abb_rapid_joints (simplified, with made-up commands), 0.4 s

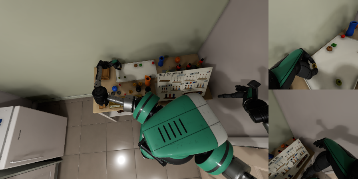R joints 23 133 38 129 130 -65 99, 328 -108 439, 16 52 -84, 87 -47 -13, 96, tips 15 -12 123, 21 106 124, 4 106 125, -13 107 122, -28 104 102. L joints 95 117 -110 73 144 -53 -40, 264 668 54, 15 -44 -88, -95 -33 0, 5, tips 15 -31 124, 16 -59 126, 7 -44 70, -10 -40 62, -21 -39 56. Torso joints 276. Base. Camera -104 110 1070, 24 28 -93, 59 -80 -9
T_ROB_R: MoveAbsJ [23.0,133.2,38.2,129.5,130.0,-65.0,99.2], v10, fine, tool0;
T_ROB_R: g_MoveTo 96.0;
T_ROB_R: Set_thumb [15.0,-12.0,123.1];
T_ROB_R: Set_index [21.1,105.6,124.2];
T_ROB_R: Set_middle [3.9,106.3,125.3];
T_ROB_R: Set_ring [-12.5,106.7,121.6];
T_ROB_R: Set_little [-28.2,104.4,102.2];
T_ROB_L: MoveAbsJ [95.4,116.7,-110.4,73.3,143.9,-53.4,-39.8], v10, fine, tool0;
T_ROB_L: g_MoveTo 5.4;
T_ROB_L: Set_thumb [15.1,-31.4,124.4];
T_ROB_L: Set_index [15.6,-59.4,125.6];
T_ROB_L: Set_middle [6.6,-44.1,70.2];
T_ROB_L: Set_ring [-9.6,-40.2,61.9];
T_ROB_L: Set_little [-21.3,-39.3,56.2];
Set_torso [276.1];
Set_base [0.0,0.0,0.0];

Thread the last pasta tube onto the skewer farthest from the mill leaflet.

T_ROB_R: MoveAbsJ [23.1,133.2,38.2,129.5,130.0,-65.0,99.2], v10, fine, tool0;
T_ROB_R: Set_thumb [14.9,-12.0,123.1];
T_ROB_L: MoveAbsJ [93.9,115.0,-103.3,82.7,142.5,-59.2,-36.1], v300, fine, tool0;
T_ROB_L: g_MoveTo 0.0;
T_ROB_L: Set_thumb [15.3,-36.0,123.2];
T_ROB_L: Set_index [16.0,-56.0,124.7];
T_ROB_L: Set_middle [6.6,-44.1,68.6];
T_ROB_L: Set_ring [-9.7,-40.9,60.8];
T_ROB_L: Set_little [-21.5,-40.4,55.0];
